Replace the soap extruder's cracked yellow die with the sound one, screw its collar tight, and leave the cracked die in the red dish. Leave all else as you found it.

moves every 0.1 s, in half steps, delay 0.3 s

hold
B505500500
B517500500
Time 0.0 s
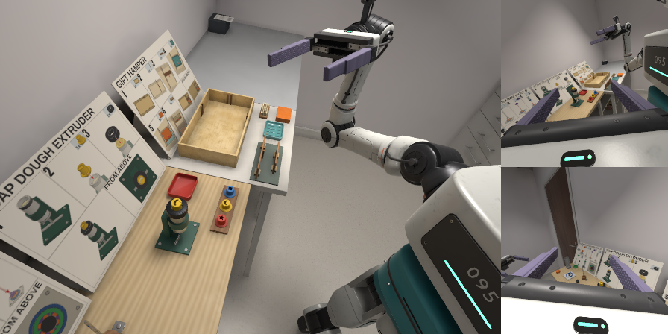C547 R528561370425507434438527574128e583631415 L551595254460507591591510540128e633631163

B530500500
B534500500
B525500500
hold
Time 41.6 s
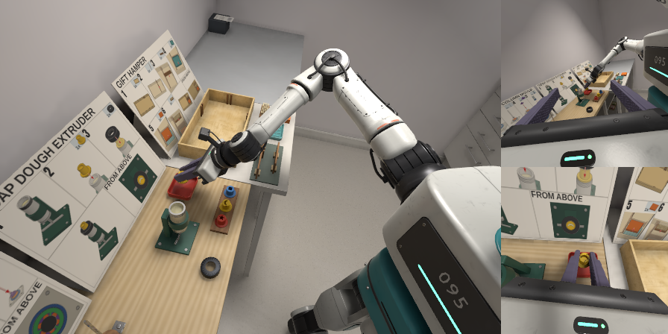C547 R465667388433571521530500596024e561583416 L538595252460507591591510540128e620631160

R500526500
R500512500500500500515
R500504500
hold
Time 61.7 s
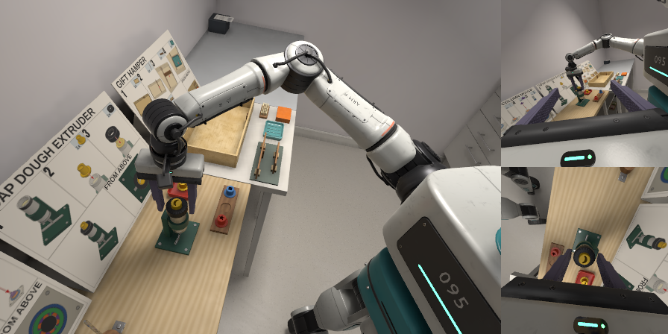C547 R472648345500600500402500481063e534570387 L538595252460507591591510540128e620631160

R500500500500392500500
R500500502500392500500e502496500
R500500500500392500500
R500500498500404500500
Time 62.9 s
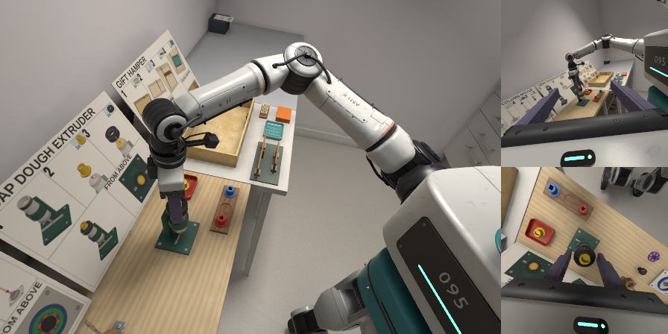C547 R472648345500600500522500403063e534570387 L538595252460507591591510540128e620631160

R500500500500500500460
R500500500500500500490
R500500500500500500490
R500500500500524500490
R502500500500568500500
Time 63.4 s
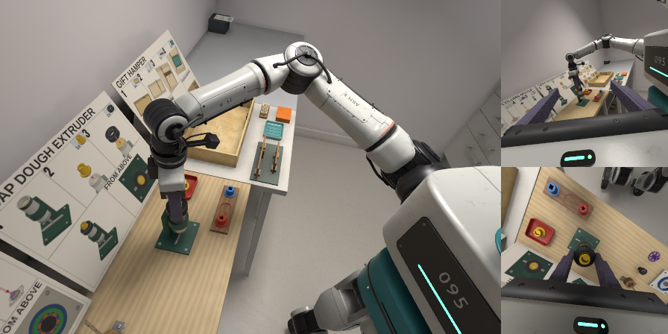C547 R472648345500600500523500403051e534570388 L538595252460507591591510540128e620631160

R502500500500596498500e499494496
R502500500500604498500
R502500500500606500500
R502500500500606500500
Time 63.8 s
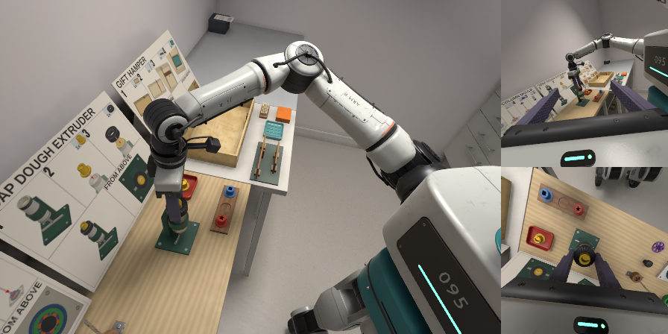C547 R472648345500600500490500401051e534569387 L538595252460507591591510540128e620631160

R502500498500606500500
R500500498500606500500e501492494
R500500498498606500500
R500500498498606500500
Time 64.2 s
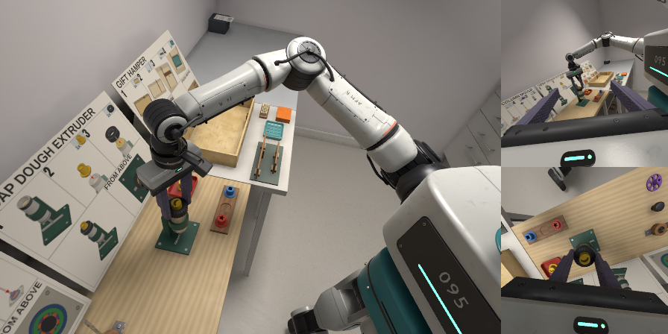C547 R472648345500600500422500438051e535565385 L538595252460507591591510540128e620631160

R500502498498606500500
R500502498498608500500
R500502498500608500500
R500502498500606500500e502488489
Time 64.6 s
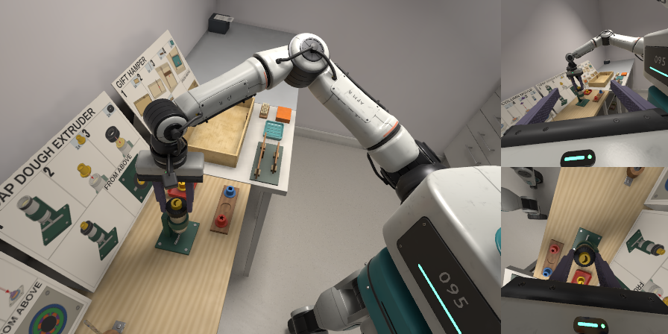C547 R472648345500600500401500512051e535563383 L538595252460507591591510540128e620631160

R500502498500606500500e501496496
R498500498500606500500e500500500
R498502498498606500500e500500500
R498502498498606500500e500502502
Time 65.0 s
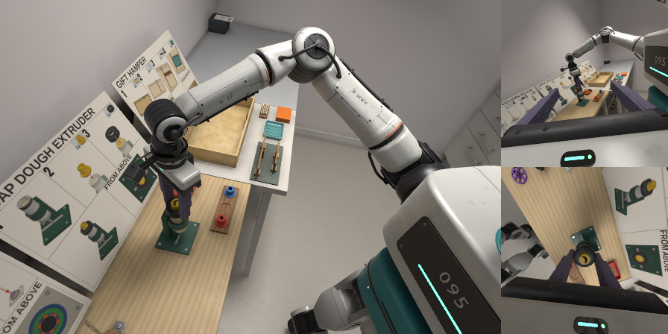C547 R473648345500600500440500580051e535560381 L538595252460507591591510540128e620631160

R498502498500606500500e498504502
R498502498498606500500e499504504
R498502500498606500500
R498500500500606500500e500502500
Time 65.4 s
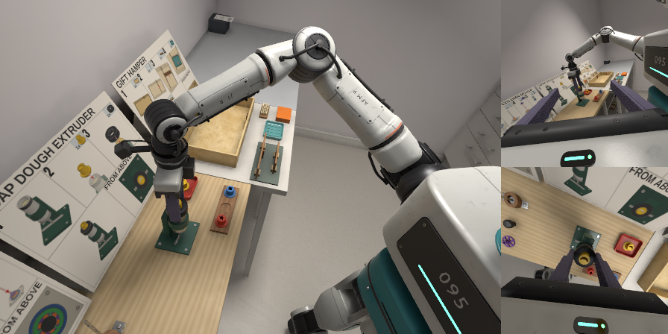C547 R473648345500600500516500599051e535560381 L538595252460507591591510540128e620631160

R498500500500606500500
R498500500498606500500e499504504
R498502500500606500500
R498502500500608500500e500502502
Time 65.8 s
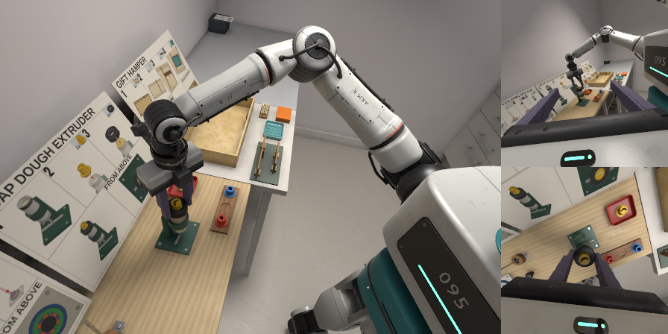C547 R472648345500600500582500558051e535560381 L538595252460507591591510540128e620631160

R500502500500608500500e501504504
R500502500500606500500
R500502500500582500500
R500500500500540500500
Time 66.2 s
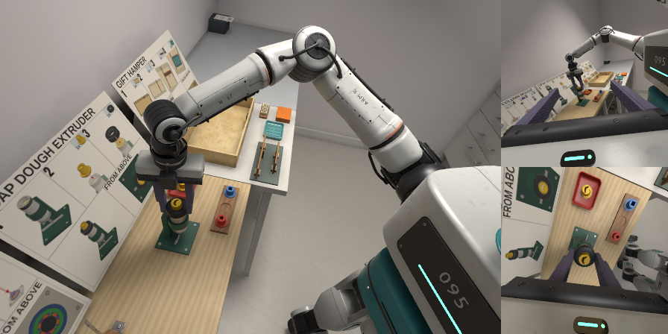C547 R472648345500600500598500481050e535560381 L538595252460507591591510540128e620631160

hold
hold
R500500500500500500513
hold
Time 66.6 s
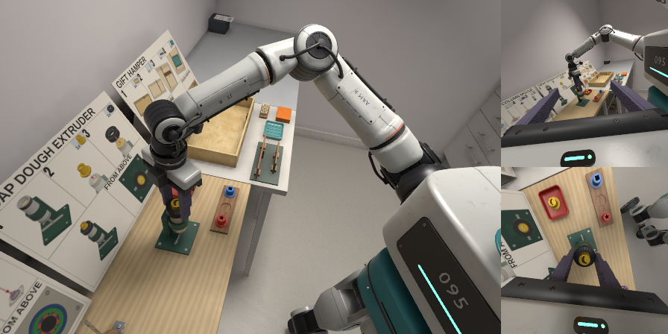C547 R472648345500600500579500438050e536558379 L538595252460507591591510540128e620631160

hold
hold
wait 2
R500500500500492500500
R500500500500454500500
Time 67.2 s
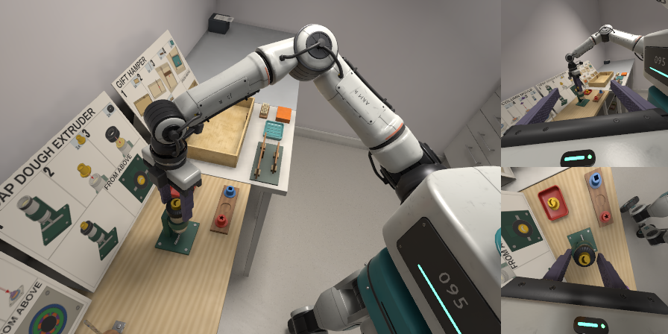C547 R472648345500600500579500438063e536558379 L538595252460507591591510540128e620631160

R500500500500412500500e497520519
R500502502500394500500
R500502502500390500500
R500500500500390500500
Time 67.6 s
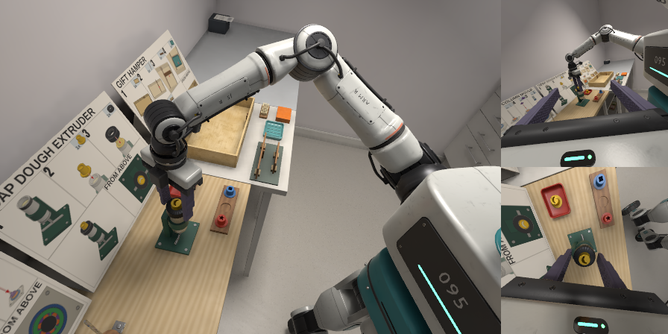C547 R472648345500600500591500459064e535560381 L538595252460507591591510540128e620631160

R500498500500390502500e498518514
R500500500500390502500
R500500500500390500500
R500500500500390500500e498518511
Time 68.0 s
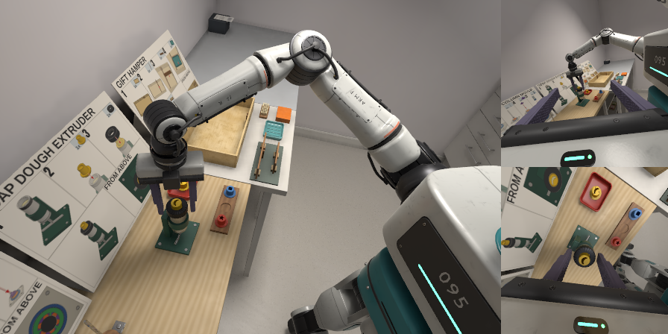C547 R472648345500600500592500539064e535564384 L538595252460507591591510540128e620631160

R500500500500390500500
R500500502500390500500
R500500500500390500500
R500500500500390500500e497516507
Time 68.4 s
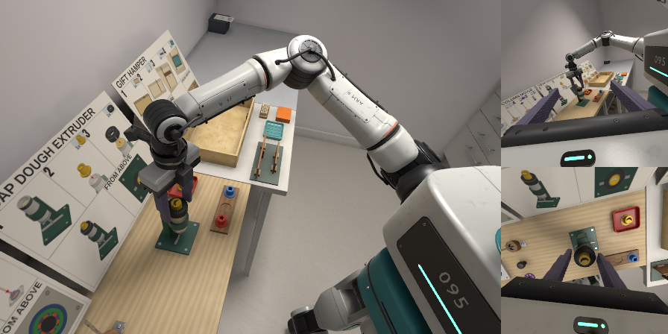C547 R472648345500600500534500594064e534567386 L538595252460507591591510540128e620631160

R500500500500390500500
R498502500500392500500e500500500
R500500500500390500500
R500498498500390500500
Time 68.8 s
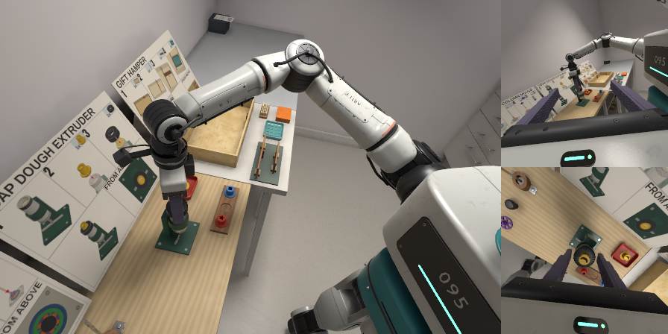C547 R472648345500600500453500588064e534570387 L538595252460507591591510540128e620631160

R500500500500390500500e502498500
R500502500500390500500
R500500500500390500500
R500500500500390500500
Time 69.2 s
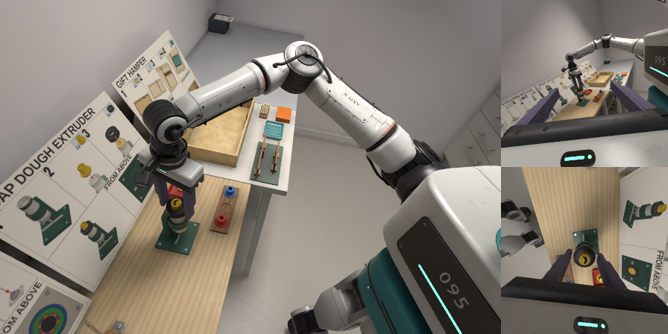C547 R472648345500600500403500526064e534569387 L538595252460507591591510540128e620631160

R500500500500390500500e502496500
R500500500500390500500
R500500500500390500500
R500500500500390500500e500498498
